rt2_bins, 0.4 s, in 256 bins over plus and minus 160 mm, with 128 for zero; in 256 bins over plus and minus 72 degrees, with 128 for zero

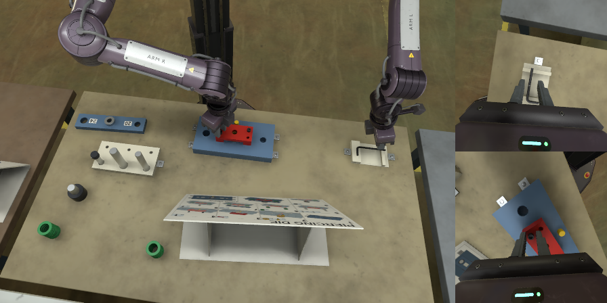R 392 -106 76, 0 0 -100, -58 81 -1, 20. L 575 363 70, 11 32 -94, 94 -34 0, 26. Base. Camera 888 -227 902, -45 13 -89, 29 96 -1

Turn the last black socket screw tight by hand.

0 128 128 128 128 128 211 208 128 128 128 128 128 128 194 128 128 128
